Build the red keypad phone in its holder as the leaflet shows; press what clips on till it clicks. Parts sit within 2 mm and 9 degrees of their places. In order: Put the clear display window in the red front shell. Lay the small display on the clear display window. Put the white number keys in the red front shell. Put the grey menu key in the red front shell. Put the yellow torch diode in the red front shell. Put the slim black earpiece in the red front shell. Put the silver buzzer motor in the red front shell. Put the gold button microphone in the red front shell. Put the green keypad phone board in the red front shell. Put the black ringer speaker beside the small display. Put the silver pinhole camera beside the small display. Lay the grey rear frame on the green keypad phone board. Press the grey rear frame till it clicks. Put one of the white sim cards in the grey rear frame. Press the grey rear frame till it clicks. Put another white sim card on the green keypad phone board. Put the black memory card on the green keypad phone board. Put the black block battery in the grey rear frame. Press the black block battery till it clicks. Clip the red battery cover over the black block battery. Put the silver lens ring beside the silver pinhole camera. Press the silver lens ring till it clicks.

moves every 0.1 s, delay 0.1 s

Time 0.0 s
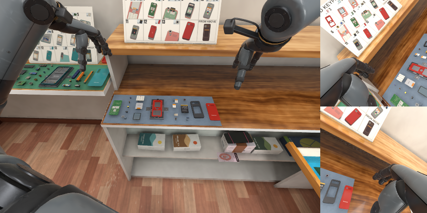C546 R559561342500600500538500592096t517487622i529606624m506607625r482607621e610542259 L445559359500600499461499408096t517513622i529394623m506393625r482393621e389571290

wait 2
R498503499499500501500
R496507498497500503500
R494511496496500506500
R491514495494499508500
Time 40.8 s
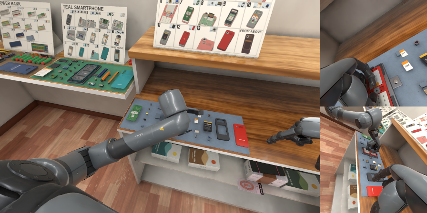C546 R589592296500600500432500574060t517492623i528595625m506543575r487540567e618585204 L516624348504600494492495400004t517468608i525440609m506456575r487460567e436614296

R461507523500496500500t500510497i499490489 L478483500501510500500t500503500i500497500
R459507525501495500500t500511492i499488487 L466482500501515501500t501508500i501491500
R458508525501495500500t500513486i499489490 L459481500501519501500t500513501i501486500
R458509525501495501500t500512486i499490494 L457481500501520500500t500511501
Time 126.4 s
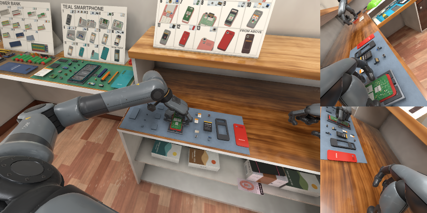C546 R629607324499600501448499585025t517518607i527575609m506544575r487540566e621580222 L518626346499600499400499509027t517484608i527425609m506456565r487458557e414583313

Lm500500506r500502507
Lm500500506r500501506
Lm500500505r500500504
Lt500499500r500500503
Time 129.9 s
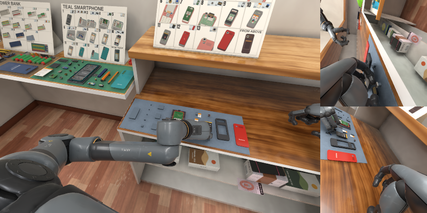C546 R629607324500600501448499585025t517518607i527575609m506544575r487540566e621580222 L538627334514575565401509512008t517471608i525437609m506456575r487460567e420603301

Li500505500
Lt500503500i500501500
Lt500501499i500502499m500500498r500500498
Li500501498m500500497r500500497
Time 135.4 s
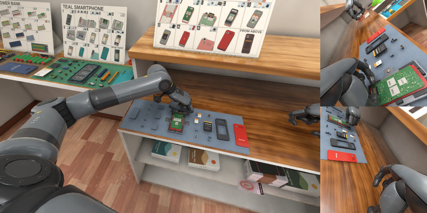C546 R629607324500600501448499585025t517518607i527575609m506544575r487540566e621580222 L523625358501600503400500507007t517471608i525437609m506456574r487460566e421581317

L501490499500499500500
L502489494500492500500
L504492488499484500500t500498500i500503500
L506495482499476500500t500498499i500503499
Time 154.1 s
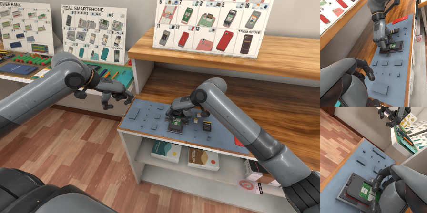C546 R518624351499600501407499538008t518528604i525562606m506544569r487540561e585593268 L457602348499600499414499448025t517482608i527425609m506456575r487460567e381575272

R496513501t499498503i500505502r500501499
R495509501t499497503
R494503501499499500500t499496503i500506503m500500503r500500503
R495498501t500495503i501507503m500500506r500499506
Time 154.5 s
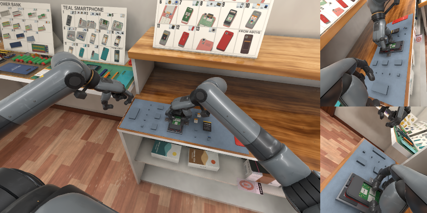C546 R518624350500600500407500537011t518526605i526563606m506544567r487541560e584592268 L457602348499600499414499448025t517482608i527425609m506456575r487460567e381575271

R496494500m500500506r500500506
R498493500t500497502i501506502m500500505r500500504
R501495500t500499500i500502500m500500503 L501499500
L502499500
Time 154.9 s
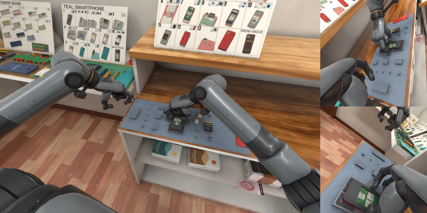C546 R517622350500600500407500537019t517522608i526571609m506544574r487540566e585591268 L458602348499600499414499448025t517482608i527425609m506456575r487460567e382575271

hold
hold
hold
R512497500500498500500t500503500i500497500
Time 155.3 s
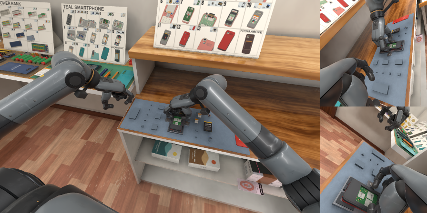C546 R517622350499600500407499537019t518522607i526571609m506544575r487540566e585591268 L458602348499600499414499448025t517482608i527425609m506456575r487460567e382575271

R525495501500495500500t500505500i500495500
R536497502500493499500
R541500503500492499500t500501500i500499500 L500500500
R537504502499492499500t500503499i500496498m500500499r500500499
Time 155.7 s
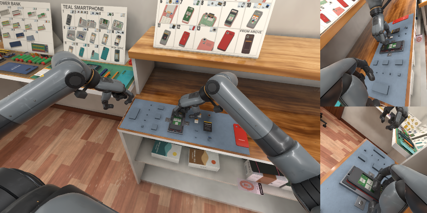C546 R531621351500600500404500528012t518526607i526567609m506544575r487540566e590589266 L458602348499600499414499448025t517482608i527425609m506456575r487460567e382575271

R528506502499493499500t500498500i500499500m500500501r500500501 L499500500
R515506501t500500499i500498500m500499500r500500501
R505505500t500506498i499494498m500500498r500500498
R501504500t500501500i500499500m500500499r500500499
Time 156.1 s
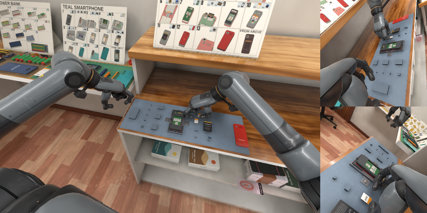C546 R539623351501600500402501522009t518528606i525563608m506543574r487540566e591588266 L458602348499600499414499448025t517482608i527425609m506456575r487460567e382575271

Rt500500501i500502501m500500501r500500501 L500500499
R500500500r500500502
Rm500500501r500500501
L500500500
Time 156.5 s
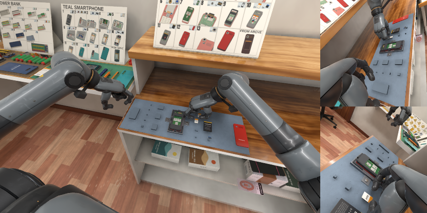C546 R539623351501600500402501522010t518528607i526565609m506543575r487540567e591588266 L457602348499600499414499448025t517482608i527425609m506456575r487460567e382575271

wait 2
R500504500
R500507500
R500507500
R500505500
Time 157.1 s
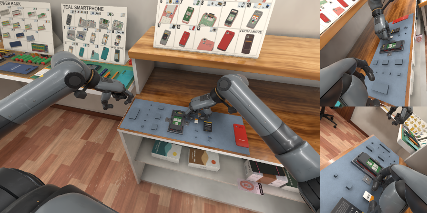C546 R539626351501600500402501522010t518528607i526565609m506543575r487540567e591589266 L457602348499600499414499448025t517482608i527425609m506456575r487460567e382575271

R500503499
hold
R500500500
Rt500503500i500497500
Rt500505500i500495500
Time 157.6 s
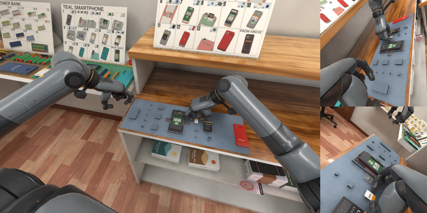C546 R539626351501600500402501522009t518528607i526565609m506543575r487540567e591589266 L457602348499600499414499448025t517482608i527425609m506456575r487460567e382575271

hold
Ri500495500
Ri500495500
Ri500495500
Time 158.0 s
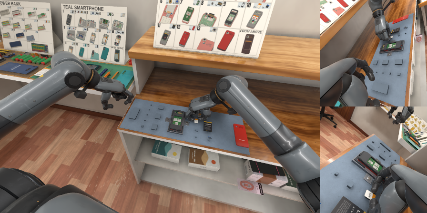C546 R539626351501600500402501522001t518533607i525558609m506543575r487540567e591589266 L457602348499600499414499448025t517482608i527425609m506456575r487460567e382575271

Rt500502500i500495500
Rt500499500i500499500
Ri500500499m500500499r500500499
Rt500501499i500499499m500500498r500500498
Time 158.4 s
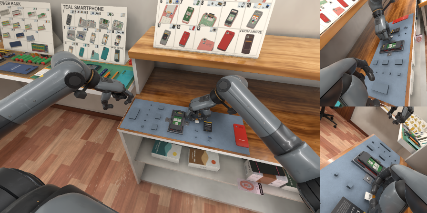C546 R539626351501600500402501522001t517532608i525556609m506543575r487540567e591589266 L457602348499600499414499448025t517482608i527425609m506456575r487460567e382575271

hold
Rm500500498
Rr500500499
R500499500
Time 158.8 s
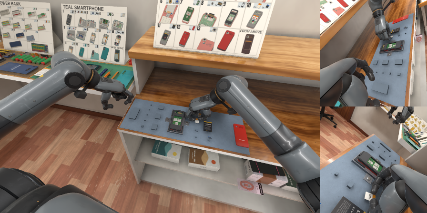C546 R539626351501600500402501522001t517532607i525556609m506544573r487540565e591589266 L457602348499600499414499448025t517482608i527425609m506456575r487460567e382575271

R500495500
R500489500
R500486500
R499486500501500500500
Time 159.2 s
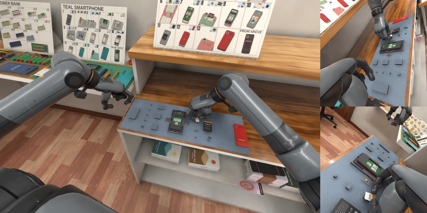C546 R539623351501600500402501522001t517532607i525556609m506544572r487540564e591588266 L457602348499600499414499448025t517482608i527425609m506456575r487460567e382575271

R494489500503502500500
R488491500506505501500
R481494499509508501500
R477496499511509501500
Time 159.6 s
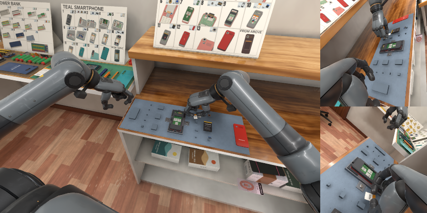C546 R534619351501600508404498529001t517532607i525556609m506544572r487540564e592590264 L457602348499600499414499448025t517482608i527425609m506456575r487460567e382575271

R475498499512510501500
R474500500512510501500
R474502500512510501500
R474503499512509501500
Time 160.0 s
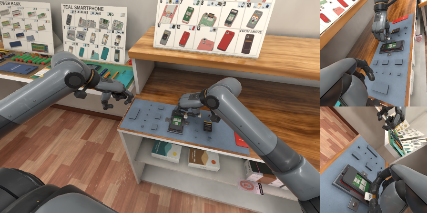C546 R523618352502597525410491542001t517532607i525555609m506544572r487540564e591596259 L457602348499600499414499448025t517482608i527425609m506456575r487460567e382575271

R478503499510508501500
R483504500508506501500
R491505500505503500500
R497506499502501500500
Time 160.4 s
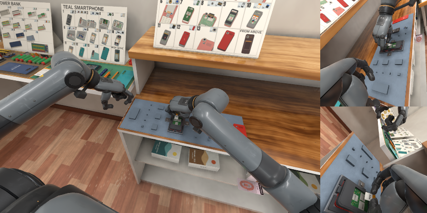C546 R516620352504593536414485549001t517532607i525555609m506544572r487540564e587602256 L458602348499600499414499448025t517482608i527425609m506456575r487460567e382575271

hold
R500501500
hold
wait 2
R501502501
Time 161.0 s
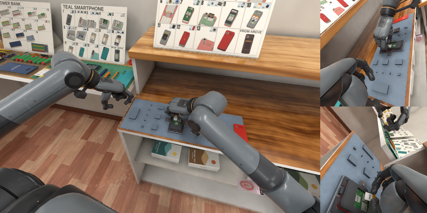C546 R516621352504593536414485549001t517532607i525555609m506544572r487540564e587602256 L457602348499600499414499448025t517482608i527425609m506456575r487460567e382575271

R501504501501499501500
R500505500
hold
R500502499
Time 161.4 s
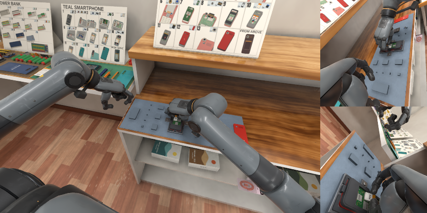C546 R516622353503593537414483548001t517532607i525555609m506544572r487540564e587603255 L457602348499600499414499448025t517482608i527425609m506456575r487460567e382575271

R500501498
hold
hold
hold
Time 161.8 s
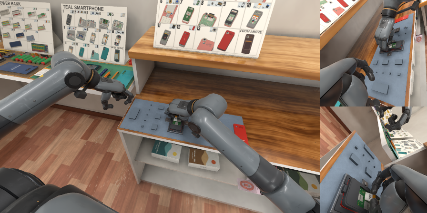C546 R516622352502593537414483548000t517533607i525555609m506544572r487540564e587603255 L457602348499600499414499448025t517482608i527425609m506456575r487460567e382575271

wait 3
Rt501500500i500499500
Rt500499500i500501500
Rt500498500i500502500
Rt500497500i500503500
Rt500496500i500504500
Rt500498500i500504500
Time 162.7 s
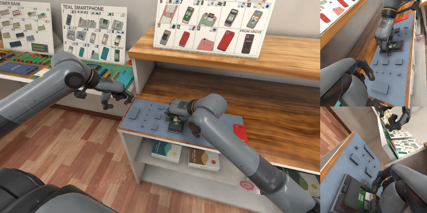C546 R516622352502593537414483548003t517530607i525557608m506544572r487540564e587603255 L457602348499600499414499448025t517482608i527425609m506456575r487460567e382575271

Rt499500500i500504501
Rt500501500
Ri500501500
hold
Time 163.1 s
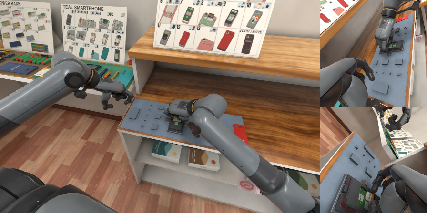C546 R516622352502593537414483548006t517530607i525561609m506544572r487540564e587603255 L457602348499600499414499448025t517482608i527425609m506456575r487460567e382575271

hold
Ri500501500m500500501r500500501
R500499500
R500496500
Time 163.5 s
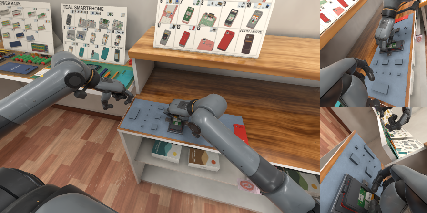C546 R516622352503593537414483548006t517530607i525562609m506543573r487540565e587603255 L457602348499600499414499448025t517482608i527425609m506456575r487460567e382575271

R500493500m500500501r500500501
R500490500m500500501
R501490500500501502500m500500501r500500501
R502492500499504507500m500500501
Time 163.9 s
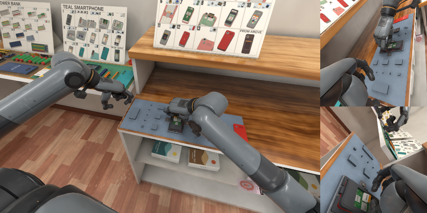C546 R516619352502593537414483548006t517530607i525562609m506543574r487540566e588602255 L457602348499600499414499448025t517482608i527425609m506456575r487460567e382575271

R503496500498507513500
R504497500498508515500
R504497500499507515500
R503497500499507515500
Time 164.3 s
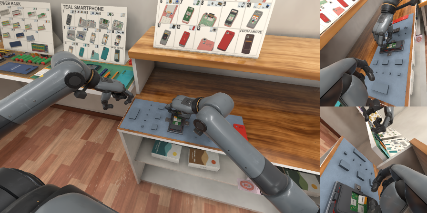C546 R517617352489593535423469556006t517530607i525562609m506543575r487540566e587607250 L457602348499600499414499448025t517482608i527425609m506456575r487460567e382575271

R503498500499508515500
R503498500499508515500
R504498500499507514500
R502499499499504508500
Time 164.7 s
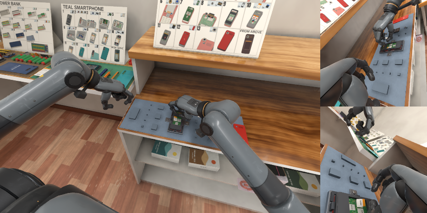C546 R518616352472589536439455565006t517530607i525562609m506543575r487540566e585612244 L457602348499600499414499448025t517482608i527425609m506456575r487460567e382575271

hold
R500500500
hold
Rt501501501i500502501
Rt517509503i501513507m500501510r500500503
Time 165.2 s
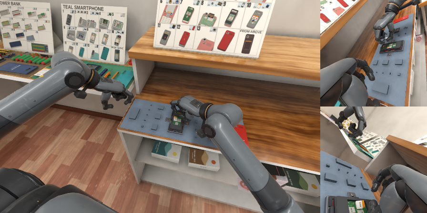C546 R518616352469588536442453567006t517530607i525562609m506543575r487540566e584613243 L458602348499600499414499448025t517482608i527425609m506456575r487460567e382575271

Rt538526499i503538510m500517537r500502522
Rt546543487i506567495m500564548r498534550
Rt532554472i507565481m500597523r493586539
Rt505551467m500591489r491601505
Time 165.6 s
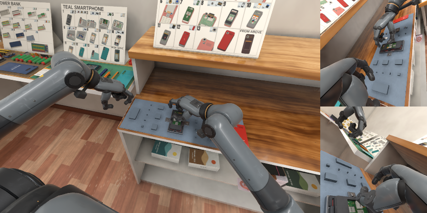C546 R518616352469588536442453567021t562560604i530616616m506579623r487554606e584613243 L457602348499600499414499448025t517482608i527425609m506456575r487460567e382575271

Rt490534476
Rt493512490i500499500m500511492r498520488
Rt495498502i498484515m500487509
Rt496483511i495453528m500443520r503471516
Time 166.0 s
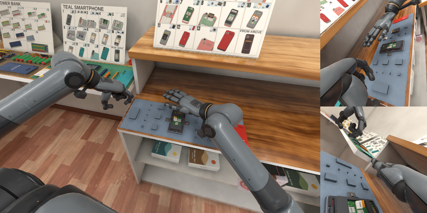C546 R518616352469588536442453567026t561601575i533639601m506648606r479639602e584613243 L457602348499600499414499448025t517482608i527425609m506456575r487460567e382575271

Rt486470512i492423524m500408494r507425508
Rt475459506i493424510m500415461r508408471
Rt470460497r505433454
Rt477472496i498480496r501475457
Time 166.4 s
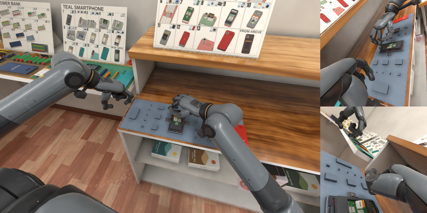C546 R518616352469588536442453567000t543566587i525559627m506549594r487550598e584613243 L457602348499600499414499448025t517482608i527425609m506456575r487460567e382575271

Rt488487495i499494498m500497493r500497482
Rt490495493i500502500m500499494r500500493
Rt490496495m500500495
Rt491497494i501509504
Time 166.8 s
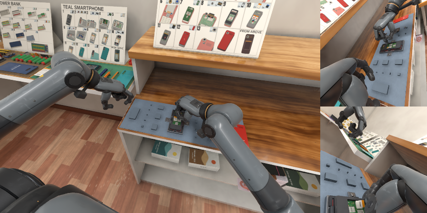C546 R518616352469588536442453567000t535548586i523536618m506543577r487540568e584613243 L457602348499600499414499448025t517482608i527425609m506456575r487460567e382575271

Rt491496496
Rt491496494
Rt491495496
Rt491496494i501510504
Rt491495496i501510504
Rt492495494i501511505
Rt492495495i501517508
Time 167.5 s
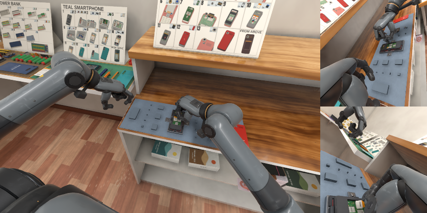C546 R518616352469588536442453567000t534544585i523536618m506544575r487540567e584613243 L457602348499600499414499448025t517482608i527425609m506456575r487460567e382575271

Rt496499497i501508504
Rt498500499
Rt498501498
Rt498502499i500499499
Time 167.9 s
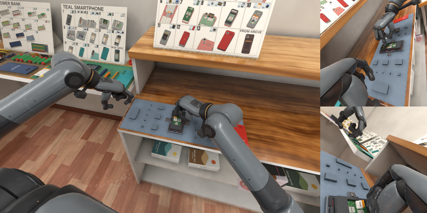C546 R518616352469588536442453567000t526541582i524550625m506544575r487540567e584613243 L457602348499600499414499448025t517482608i527425609m506456575r487460567e382575271

R500501500i500499499
R499504500i500499500
R499507500i500497499
R500508500
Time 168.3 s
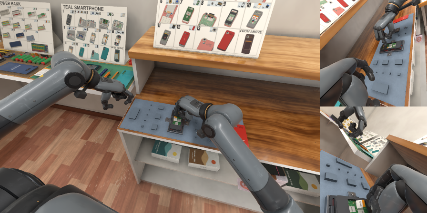C546 R518617352469588536442453567000t524543581i524549624m506544575r487540567e584613243 L457602348499600499414499448025t517482608i527425609m506456575r487460567e382575271

R500508500t499501500i500499500
R500506500
R500503500
hold
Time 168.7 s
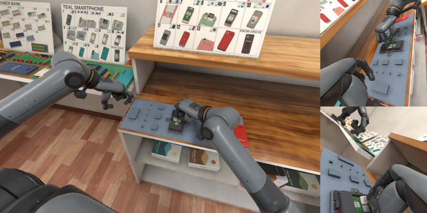C546 R518620352469588536442453567000t523544581i523547624m506544575r487540567e584614242 L457602348499600499414499448025t517482608i527425609m506456575r487460567e382575271

hold
R500501500
hold
hold
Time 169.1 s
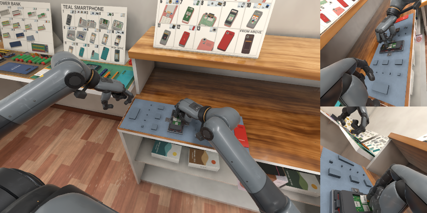C546 R518620352469588536442452567000t523544581i524548624m506544575r487540567e584614242 L457602348499600499414499448025t517482608i527425609m506456575r487460567e382575271

hold
hold
Ri500498499
hold
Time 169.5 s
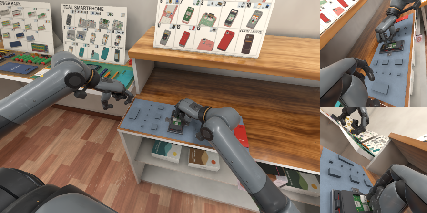C546 R518620352469588536442452567000t523544581i524548624m506544575r487540567e584614242 L457602348499600499414499448025t517482608i527425609m506456575r487460567e382575271

R501501500500501500500
R501501499500503500500i500497499
R502502499500504500500i500496498
R501502500500504500500i500497499
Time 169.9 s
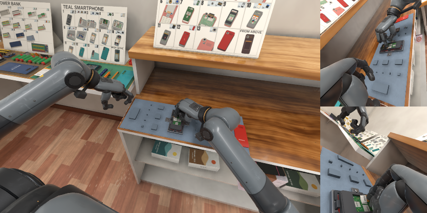C546 R518620352470588537444452568000t523544581i524548624m506544575r487540567e583615241 L457602348499600499414499448025t517482608i527425609m506456575r487460567e382575271

R502501500500504500500
R501500499500504500500i500502501
R501500499500504500500i500499500
R501501499500503500500i500499500
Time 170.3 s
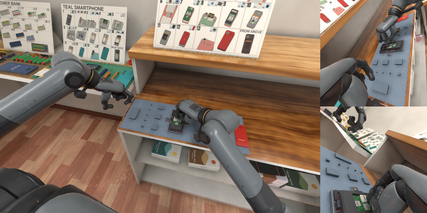C546 R519620352472588538449452571000t523544581i523546624m506544575r487540567e580617239 L457602348499600499414499448025t517482608i527425609m506456575r487460567e382575271

R500502500500503500500i500500501
R500501501500504500500
R501501500500504499500
R501501500500504499500
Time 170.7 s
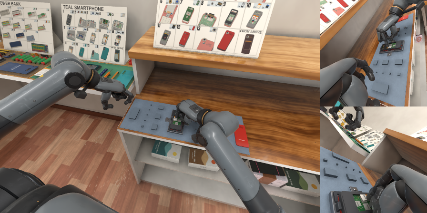C546 R519620352474588540453452574000t523544581i523547624m506544575r487540567e578618238 L457602348499600499414499448025t517482608i527425609m506456575r487460567e382575271

Ri500499500
hold
hold
R501500500
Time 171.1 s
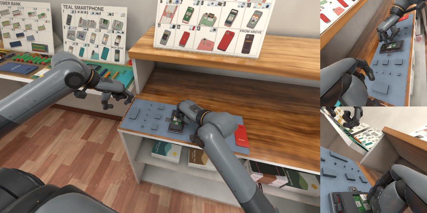C546 R519620352475588541454452575000t523544581i524548624m506544575r487540567e577619237 L457602348499600499414499448025t517482608i527425609m506456575r487460567e382575271

R501498500
R500492500
R500487500i500498499
R500489500i500499500
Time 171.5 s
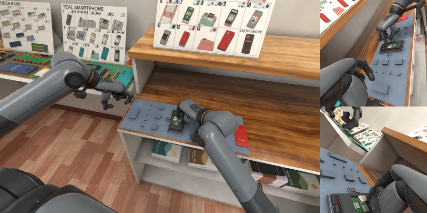C546 R519617352475588540454453575000t523544581i523547624m506544575r487540567e577618238 L457602348499600499414499448025t517482608i527425609m506456575r487460567e382575271

R500496500i500499500
Ri500501501
hold
hold
R500501499502505504500
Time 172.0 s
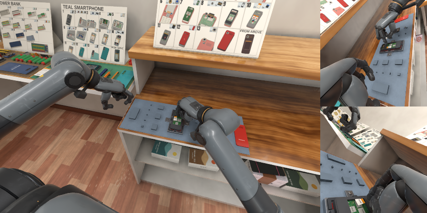C546 R519616352475588540454453575000t523544581i523547624m506544575r487540567e577618239 L457602348499600499414499448025t517482608i527425609m506456575r487460567e382575271

R500503498503510507500
R500503497503512508500e481514481
R500503497504512508500e485511482
R500504497504512508500e485509482
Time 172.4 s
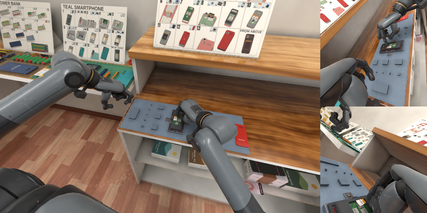C546 R520617351473583549473445579000t523544581i523547624m506544575r487540567e570623231 L457602348499600499414499448025t517482608i527425609m506456575r487460567e382575271

R500504498504512508500e482508482
R499504498504512508500e478508483
R499504497504512507500e475507483
R499504497503512507500e472506483
